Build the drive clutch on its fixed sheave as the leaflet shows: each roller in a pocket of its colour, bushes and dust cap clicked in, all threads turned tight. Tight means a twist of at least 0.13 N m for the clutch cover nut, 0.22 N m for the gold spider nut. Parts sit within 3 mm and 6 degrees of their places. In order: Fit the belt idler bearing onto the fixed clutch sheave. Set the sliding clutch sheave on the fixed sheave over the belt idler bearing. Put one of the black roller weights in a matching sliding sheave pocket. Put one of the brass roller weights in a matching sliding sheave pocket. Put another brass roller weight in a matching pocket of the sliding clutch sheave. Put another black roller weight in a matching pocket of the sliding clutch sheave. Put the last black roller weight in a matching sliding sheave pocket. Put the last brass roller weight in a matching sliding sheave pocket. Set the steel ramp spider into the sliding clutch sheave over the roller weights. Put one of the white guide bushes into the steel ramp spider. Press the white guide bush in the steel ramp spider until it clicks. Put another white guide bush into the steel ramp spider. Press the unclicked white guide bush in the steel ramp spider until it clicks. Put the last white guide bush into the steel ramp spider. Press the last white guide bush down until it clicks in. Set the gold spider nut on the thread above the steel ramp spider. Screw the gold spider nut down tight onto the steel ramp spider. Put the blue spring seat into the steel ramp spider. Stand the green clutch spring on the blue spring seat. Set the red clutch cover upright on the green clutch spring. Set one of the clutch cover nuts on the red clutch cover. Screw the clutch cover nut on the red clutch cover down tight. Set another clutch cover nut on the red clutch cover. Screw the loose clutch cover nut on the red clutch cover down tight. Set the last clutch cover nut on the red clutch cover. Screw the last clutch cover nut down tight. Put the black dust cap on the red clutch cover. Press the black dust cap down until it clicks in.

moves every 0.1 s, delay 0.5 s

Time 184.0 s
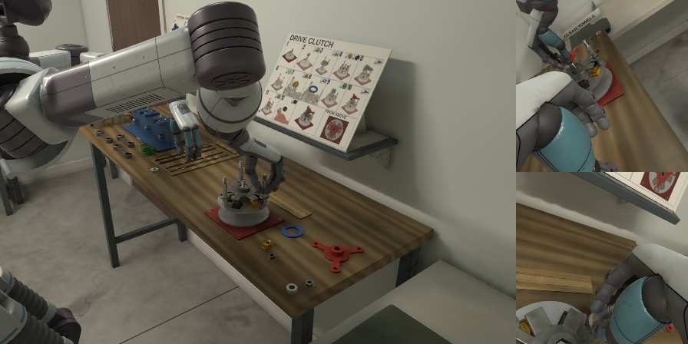C525 R507648535501600500599499512004t520544653i534571654m509566651e490533434 L443643590500600500435500576046t521476653i534409655m509409654e329583666

Ri500499500
Rt501503499m501503501
Rt501502499
Rt501501499m501503501
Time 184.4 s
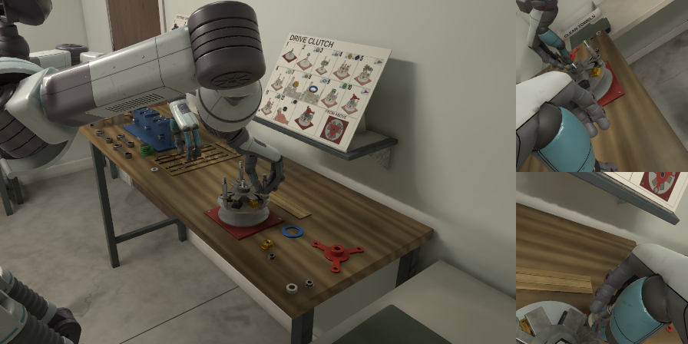C525 R507648535501600500599499513004t520544653i534571654m508567652e490533434 L443643590500600500435500576046t521476653i534409655m509409654e329583666

R500504500t501501500i499499500
hold
Rt501501500
R500503499i500499499
